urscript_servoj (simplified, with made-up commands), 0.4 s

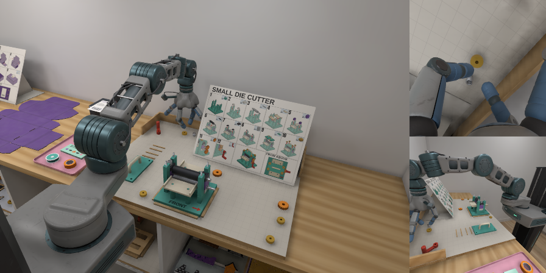R joints -13 9 62 44 8 75 7, 752 54 74, -1 -4 -100, 98 -18 0, 25, tips 0 -22 157, 124 0 138, 0 22 157, -123 0 138. Torso joints 578. Base. Camera -269 -471 711, 78 33 -52, 42 -91 5
servoj([-0.2235, 0.1519, 1.0881, 0.7636, 0.1412, 1.3014, 0.1193])
rq_move(216)
set_thumb([0.000, -0.022, 0.157])
set_index([0.124, 0.000, 0.138])
set_middle([0.000, 0.022, 0.157])
set_ring([-0.123, 0.000, 0.138])
set_torso([0.578])
set_base([0.000, 0.000, 0.0000])

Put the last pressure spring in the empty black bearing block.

servoj([-0.1840, 0.1711, 1.0799, 0.7855, 0.1314, 1.2810, 0.0718])
rq_move(215)
set_thumb([0.000, -0.023, 0.158])
set_middle([0.000, 0.023, 0.158])
set_ring([-0.124, 0.000, 0.138])
set_base([0.000, 0.000, 0.0003])
